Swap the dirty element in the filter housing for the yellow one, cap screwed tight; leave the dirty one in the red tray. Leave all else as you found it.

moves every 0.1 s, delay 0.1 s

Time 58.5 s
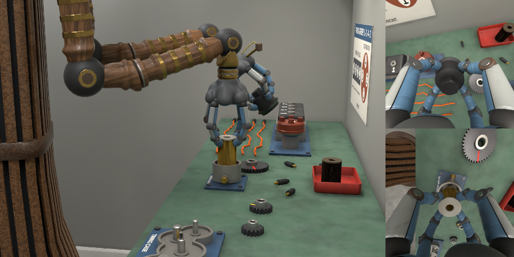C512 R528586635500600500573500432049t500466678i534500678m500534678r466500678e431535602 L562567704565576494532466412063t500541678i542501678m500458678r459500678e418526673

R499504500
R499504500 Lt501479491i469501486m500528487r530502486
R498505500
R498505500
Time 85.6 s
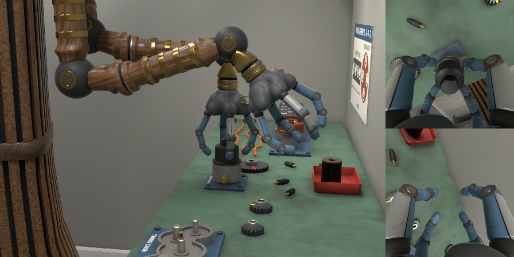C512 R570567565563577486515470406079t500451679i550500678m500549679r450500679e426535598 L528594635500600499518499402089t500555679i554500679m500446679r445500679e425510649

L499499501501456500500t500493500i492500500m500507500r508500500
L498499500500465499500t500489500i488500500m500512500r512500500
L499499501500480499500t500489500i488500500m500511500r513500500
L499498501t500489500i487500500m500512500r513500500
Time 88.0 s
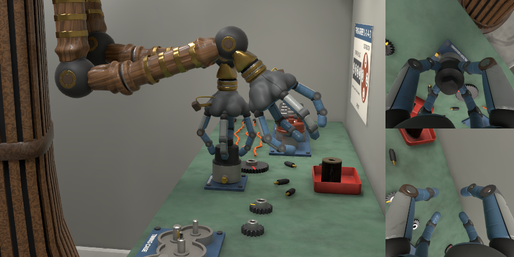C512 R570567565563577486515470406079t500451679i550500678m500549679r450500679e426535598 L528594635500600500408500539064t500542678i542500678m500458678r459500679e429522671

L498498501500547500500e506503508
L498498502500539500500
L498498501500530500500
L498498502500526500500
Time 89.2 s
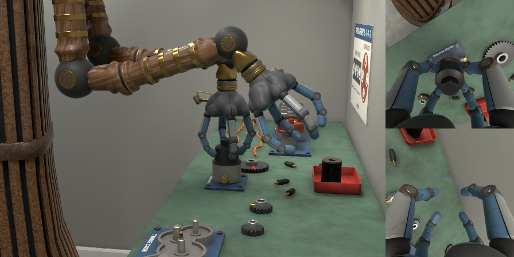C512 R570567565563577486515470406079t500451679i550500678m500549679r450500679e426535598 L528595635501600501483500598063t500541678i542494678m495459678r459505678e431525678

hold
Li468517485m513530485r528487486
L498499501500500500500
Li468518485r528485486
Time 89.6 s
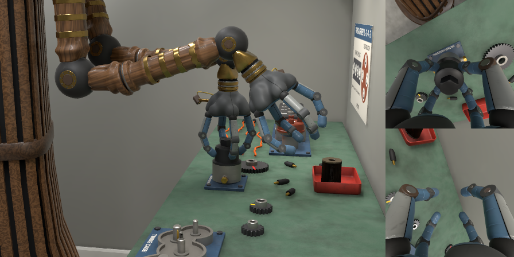C512 R570567565563577486515470406079t500451679i550500678m500549679r450500679e426535598 L528595635500600500482500598063t500541677i543495678m496459678r460504678e432524677

hold
Li468518485m513530486r527485487
Lt500486495i475507490m508522491r520490491
L496499501500499499500t500496499i493504498m503507498r506497498
L496499500500495499500t500501500i500500501m500499500r499500500
L496498500t500501500i501500500m500499500r499500500
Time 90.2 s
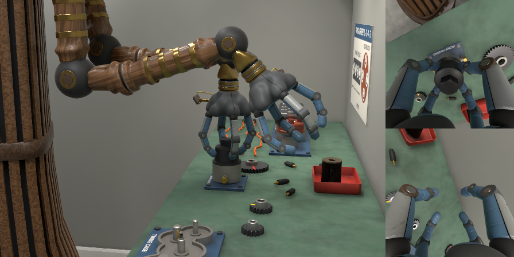C512 R570567565563577486515470406079t500451679i550500678m500549679r450500679e426535598 L528595635500600500477500597065t500542678i544496679m497457678r459503678e432524677

Lt500502500i502500500m500499500r499500500
L498497501t500502499i503500499m501499499r500500499
L498495501500499500500t500507500i506501500m501494500r494500499
L499489501t500510500i509502500m502489500r489498499
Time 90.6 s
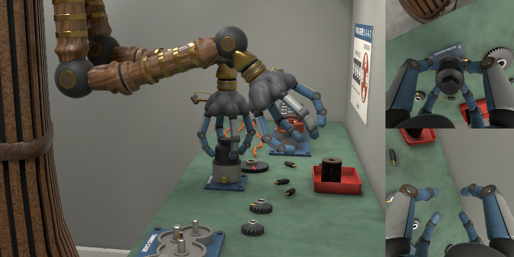C512 R569567565563576486515470406079t500451679i550500678m500549679r450500679e426535598 L527594635500600500476500597070t500545678i546496678m497455678r455503679e431525677

L499481501t500508501i508503500m502490500r488497499
L499471501t500505501m502494501r493498501
L499463503500500499500r498499501
L501458511498500495500
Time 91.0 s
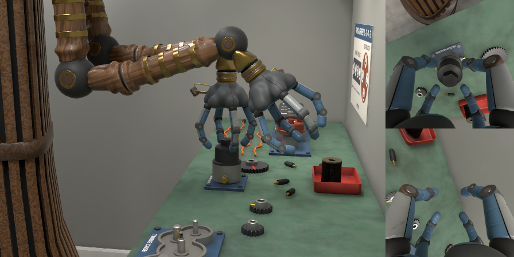C512 R570567565563577486515470406079t500451679i550500678m500549679r450500679e426535598 L527586635500600500475500597089t500554678i554499678m499445678r444500678e431525677

L501459521496500492500e489508513
L501469532495500488500
L503481538494500485500i500501501
L504489541493500484500
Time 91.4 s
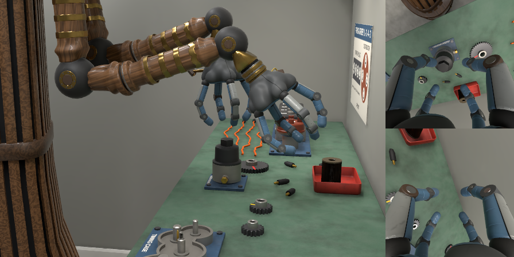C512 R570567564563577486515470406079t500451679i550500678m500549679r450500679e426535598 L529570643513599495476508597090t500554679i555499678m500445679r445500679e426528684

L504492542493499483500
L504493541493499483500
L503493540494500483500
L503493539495500483500
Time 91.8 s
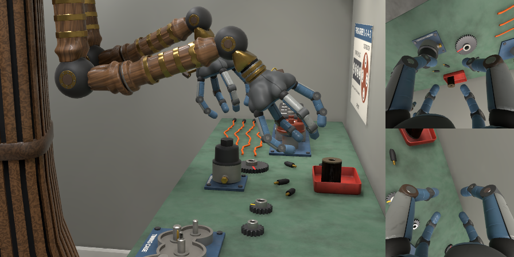C512 R570567565563576486515470406079t500451679i550500678m500549679r450500679e426535598 L532565660537592486479523595090t500554679i555500679m500445679r445500679e415535710

L503493536496499483500e476496564
L502494531497499486500
L502496524498500489500
L501498513499500493500
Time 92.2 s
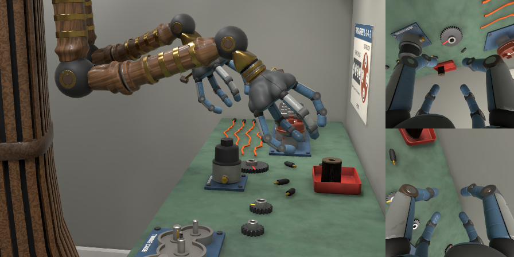C512 R570567565563576486515470406079t500451679i550500678m500549679r450500679e426535598 L534562675557580481485533593090t500554679i555500679m500445679r445500679e406534736

hold
hold
hold
hold
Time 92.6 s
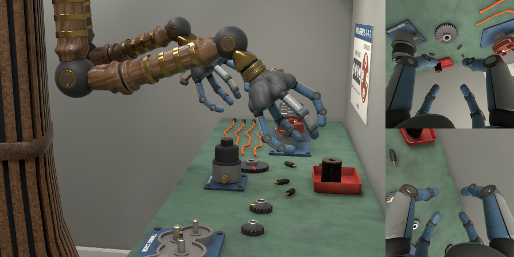C512 R570567565563576485515470406079t500451679i550500678m500549679r450500679e426535598 L535562678562576480487534593090t500554679i555500679m500445679r445500679e403533742

hold
hold
hold
hold
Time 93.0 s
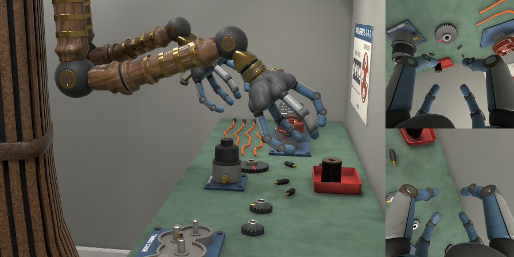C512 R570567565563576486515470406079t500451679i550500678m500549679r450500679e426535598 L535562678562576480487534593090t500554679i555500679m500445679r445500679e403533742

hold
hold
hold
hold
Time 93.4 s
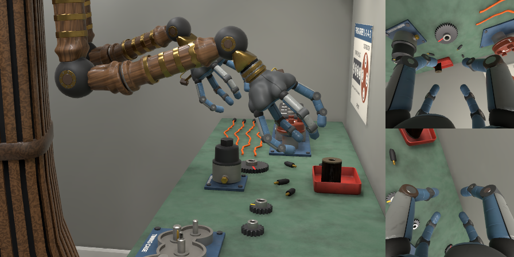C512 R570567565563576486515470406079t500451679i550500678m500549679r450500679e426535598 L535562678562576480487534593090t500554679i555500679m500445679r445500679e403533742

hold
hold
hold
hold
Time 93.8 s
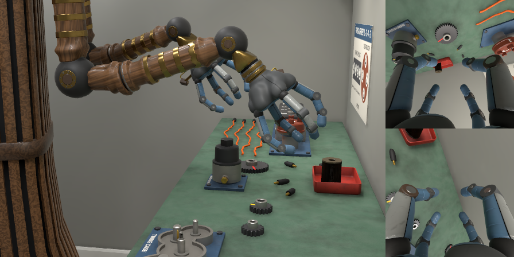C512 R570567565563576486515470406079t500451679i550500678m500549679r450500679e426535598 L535562678562576480487534593090t500554679i555500679m500445679r445500679e403533742

done
